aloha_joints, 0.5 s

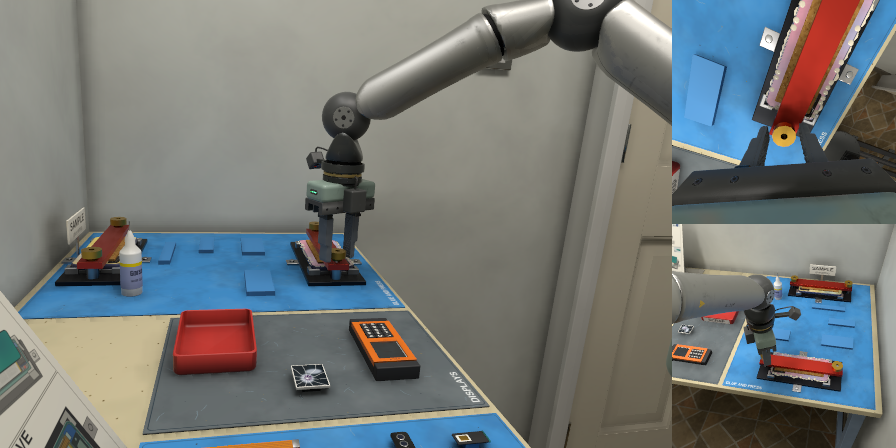R joints 53 48 27 80 -24 58 -137, 534 -363 54, 0 0 -100, -90 -44 0, 40. Torso joints 463. Base. Camera 729 413 299, -23 -94 -24, -97 22 6
[0.922, 0.837, 0.472, 1.394, -0.416, 1.006, -2.387, 0.36, 0.463, 0.000, 0.000, 0.000]

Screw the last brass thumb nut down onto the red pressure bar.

[0.984, 0.864, 0.580, 1.396, -0.512, 1.029, -2.839, 0.23, 0.463, 0.000, 0.000, 0.000]
